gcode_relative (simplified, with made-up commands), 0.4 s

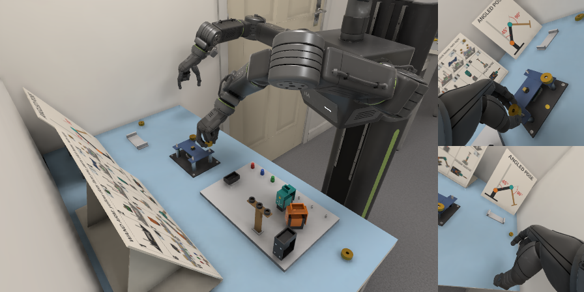R 473 -341 151, 0 0 -100, 100 0 0, 42, tips 13 2 105, 12 76 106, 5 37 62, -8 34 56, -18 33 50. L 479 -40 74, 0 0 -100, -99 -12 0, 17, tips 13 -24 104, 20 -54 105, 4 -53 105, -9 -35 47, -18 -35 43. Base. Camera 634 656 557, -21 -79 -57, -96 29 -4

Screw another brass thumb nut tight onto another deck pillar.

T1 G91 G1 X0.0 Y0.0 Z0.0 A0.0 B0.0 C0.0 S42.2
T2 G91 G1 X0.4 Y0.7 Z-1.6 A0.0 B-0.2 C0.0 S2.0
